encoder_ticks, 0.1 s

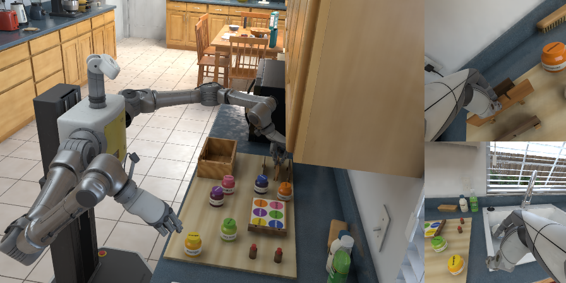R joints 3 77 43 97 -96 90 -141, 488 -540 224, 24 44 -86, 88 -47 0, 31, tips 13 18 134, 17 83 135, 7 47 81, -11 43 72. L joints 83 48 -65 69 -114 69 -138, 789 160 73, 0 0 -100, -100 0 0, 0, tips 18 -44 133, 18 -58 135, 7 -47 75, -11 -44 66. Torso joints 644. Base. Camera 706 -1369 907, -12 89 -45, 98 16 6
2082,2925,2539,3151,956,3072,440,31,13,18,134,17,83,135,7,47,81,-11,43,72,2994,2592,1314,2838,755,2832,473,0,18,-44,133,18,-58,135,7,-47,75,-11,-44,66,644,0,0,2048

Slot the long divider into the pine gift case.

2082,2925,2539,3152,956,3072,440,31,13,18,134,17,83,135,7,46,80,-11,43,72,3022,2600,1322,2833,776,2860,458,0,22,-80,113,26,-22,113,7,-47,72,-11,-45,63,644,0,0,2048
